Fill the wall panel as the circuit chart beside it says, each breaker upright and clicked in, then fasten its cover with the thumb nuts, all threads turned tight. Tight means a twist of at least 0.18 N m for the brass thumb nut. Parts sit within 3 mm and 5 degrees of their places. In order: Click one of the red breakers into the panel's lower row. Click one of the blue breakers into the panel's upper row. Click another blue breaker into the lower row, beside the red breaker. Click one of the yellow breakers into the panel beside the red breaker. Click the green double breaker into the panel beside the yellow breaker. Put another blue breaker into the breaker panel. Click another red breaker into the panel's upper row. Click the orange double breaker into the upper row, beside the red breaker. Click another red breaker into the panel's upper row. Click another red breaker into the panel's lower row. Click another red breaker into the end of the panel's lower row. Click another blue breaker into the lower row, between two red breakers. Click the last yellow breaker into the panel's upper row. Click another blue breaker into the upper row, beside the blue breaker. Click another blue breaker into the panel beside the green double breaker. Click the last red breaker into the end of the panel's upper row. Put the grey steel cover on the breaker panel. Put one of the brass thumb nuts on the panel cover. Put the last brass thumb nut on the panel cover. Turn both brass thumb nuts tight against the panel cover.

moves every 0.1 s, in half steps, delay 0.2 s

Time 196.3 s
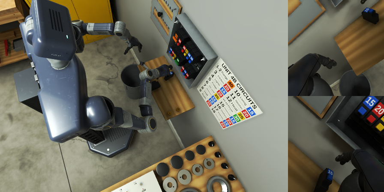C567 R546754406528594520577466554096t515488623i524606624m506606625r490541566l478539560e511719302 L489740442482598492411480460096t515512623i523396625m506394625r490460566l478461559e400701455

hold
R523520511498504501500t500505501i500495501m500495500
R546542524496510506500
R556552527492510513500m500495500
R553556524488508521500t500509502i500496501m500497501
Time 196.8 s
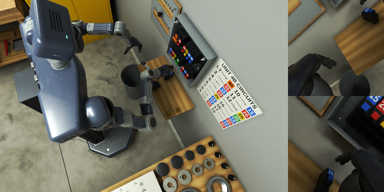C567 R549757408527595518579467553096t515490624i524602625m506604625r490541566l478539560e511719304 L489740442482598492411480460096t515512623i523396625m506394625r490460566l478461559e400701455

R538550517485504524500t500501500i499500500m500499500
R520540510486502522500t500499500e513468549
R508524504492500513500i500502499
R501512497498500505500
